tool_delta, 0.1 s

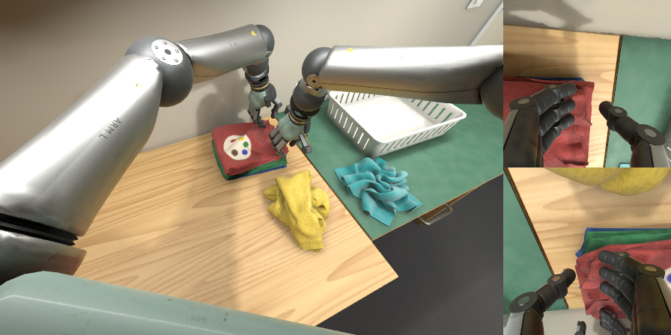R 113 516 494, -9 97 23, -93 0 -37, 29, tips 0 -24 145, 23 23 147, 0 23 147, -23 23 147. L 56 514 630, 20 97 15, 90 -25 36, 30, tips 0 24 145, 23 -23 147, 0 -23 147, -23 -23 147. Base. Head 10 52. Camera 600, 0 79 61, 100 0 0

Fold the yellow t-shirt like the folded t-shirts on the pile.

R498483494500499500501t500500500i500500500m500500500r500500500 L500519498500500500501t500500500i500500500m500500500r500500500 B500500500
